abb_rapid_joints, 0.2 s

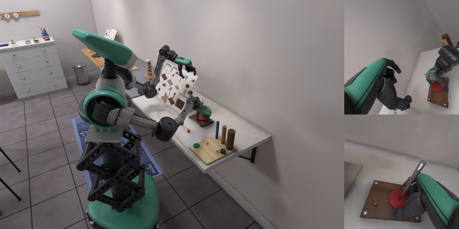R joints 71 7 -76 72 42 -55 63, 578 144 33, -9 33 -94, 98 19 -2, 34, tips 15 12 124, 15 78 125, 6 45 62, -10 43 56, -22 42 51. L joints 46 29 3 127 48 -103 4, 497 223 307, 31 -8 -95, -86 40 -31, 43, tips 15 -7 120, 15 -87 121, 6 -43 75, -10 -40 66, -21 -39 60. Torso joints 230. Base. Camera 295 -1117 840, 5 85 -52, 100 -9 -4
T_ROB_R: MoveAbsJ [71.4,7.4,-75.9,72.5,42.2,-55.3,63.1], vmax, fine, tool0;
T_ROB_R: g_MoveTo 33.8;
T_ROB_R: Set_thumb [15.1,12.4,124.3];
T_ROB_R: Set_index [15.1,77.8,125.0];
T_ROB_R: Set_middle [6.4,44.7,62.4];
T_ROB_R: Set_ring [-10.0,43.1,55.8];
T_ROB_R: Set_little [-21.8,41.5,51.1];
T_ROB_L: MoveAbsJ [45.7,29.2,3.1,127.1,47.9,-102.7,3.8], vmax, fine, tool0;
T_ROB_L: g_MoveTo 43.5;
T_ROB_L: Set_thumb [15.4,-6.8,120.2];
T_ROB_L: Set_index [15.3,-87.0,120.7];
T_ROB_L: Set_middle [6.3,-43.5,74.8];
T_ROB_L: Set_ring [-9.8,-40.2,66.0];
T_ROB_L: Set_little [-20.7,-39.0,59.6];
Set_torso [229.9];
Set_base [0.0,0.0,0.0];

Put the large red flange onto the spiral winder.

T_ROB_R: MoveAbsJ [71.4,7.5,-75.8,72.5,42.3,-55.4,63.1], vmax, fine, tool0;
T_ROB_R: g_MoveTo 34.2;
T_ROB_R: Set_thumb [15.1,11.4,124.3];
T_ROB_R: Set_index [15.1,78.7,124.9];
T_ROB_R: Set_ring [-10.2,43.4,55.6];
T_ROB_R: Set_little [-21.3,41.2,51.5];
T_ROB_L: g_MoveTo 44.0;
T_ROB_L: Set_thumb [15.7,-6.4,119.9];
T_ROB_L: Set_index [15.3,-87.9,120.7];
T_ROB_L: Set_middle [6.1,-43.5,75.2];
T_ROB_L: Set_ring [-9.9,-39.7,66.1];
T_ROB_L: Set_little [-20.3,-39.0,59.7];
Set_base [0.0,-0.2,0.0];
